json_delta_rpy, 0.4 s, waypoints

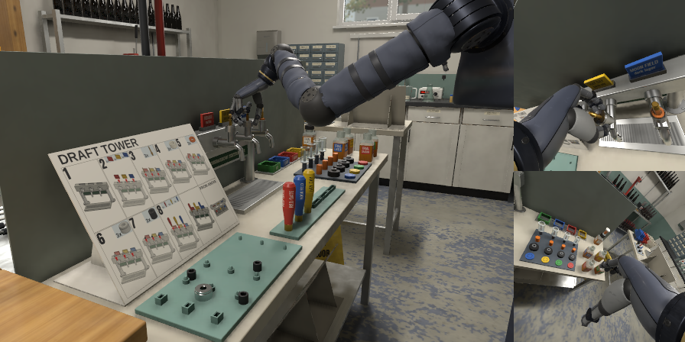R 420 -380 1226, 0 0 -100, 100 0 0, 96, tips 15 -12 123, 21 106 124, 4 106 125, -13 107 122, -28 104 102. L 659 288 1067, 1 0 -100, -69 -72 0, 29, tips 15 -23 124, 24 -65 125, 7 -68 125, -10 -40 66, -22 -39 60. Base. Camera -282 1060 1233, 73 -63 -26, -65 -76 0

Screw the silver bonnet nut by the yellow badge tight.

{"right": {"position": {"x": -0.3, "y": 0.3, "z": 0.3}}, "left": {"position": {"x": -0.7, "y": -0.7, "z": -0.6}, "rotation": {"roll": -0.4, "pitch": 0.3, "yaw": -46.4}, "grip": 0.10, "thumb": {"thumb_x": 0.3, "thumb_y": -18.0, "thumb_z": -4.2}, "index": {"index_x": -1.0, "index_y": 6.0, "index_z": -2.0}, "middle": {"middle_x": -1.0, "middle_y": 9.0, "middle_z": -3.0}, "ring": {"ring_x": 0.0, "ring_y": -0.5, "ring_z": -4.8}, "little": {"little_x": 1.1, "little_y": -1.0, "little_z": -4.8}}}
